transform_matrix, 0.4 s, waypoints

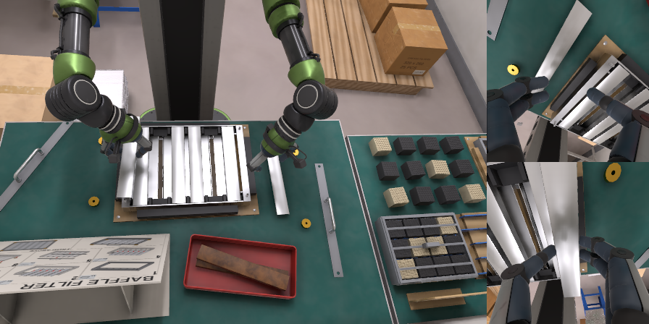R 363 -142 84, -1 -1 -100, -4 -100 1, 31, tips 0 -25 145, 12 23 146, -12 23 146. L 405 216 96, 0 0 -100, 51 -86 0, 52, tips 0 35 133, 12 -34 134, -12 -34 134. Base. Camera 787 3 877, -44 16 -88, 9 99 14
right matrix: 0.999 -0.040 -0.006 0.363 -0.041 -0.999 -0.014 -0.142 -0.006 0.015 -1.000 0.084; gripper: 0.031; thumb: 0.000 -0.025 0.145; index: 0.012 0.023 0.146; middle: -0.012 0.023 0.146
left matrix: 0.860 0.510 0.001 0.405 0.510 -0.860 0.004 0.216 0.003 -0.003 -1.000 0.096; gripper: 0.052; thumb: 0.000 0.035 0.133; index: 0.012 -0.034 0.134; middle: -0.012 -0.034 0.134
base: 0.000 0.000 0.000

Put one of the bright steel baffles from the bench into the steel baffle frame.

right matrix: 1.000 0.006 -0.006 0.369 0.006 -1.000 -0.002 -0.068 -0.006 0.002 -1.000 0.065; gripper: 0.017; thumb: 0.000 -0.013 0.141; index: 0.012 0.013 0.143; middle: -0.012 0.013 0.143
left matrix: 0.856 0.516 0.004 0.405 0.516 -0.856 0.005 0.216 0.006 -0.002 -1.000 0.096; gripper: 0.053; index: 0.012 -0.034 0.135
